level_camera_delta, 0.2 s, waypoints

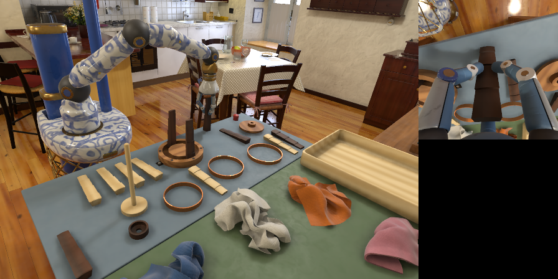R 16 492 1161, 1 100 -1, 100 -1 -2, 17, tips 0 -17 147, 15 6 147, -13 7 148. Base. Camera 598, 2 49 87, 100 -4 0

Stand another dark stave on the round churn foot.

R499492500500500500485t500505498i494503498m518490489 B500500500
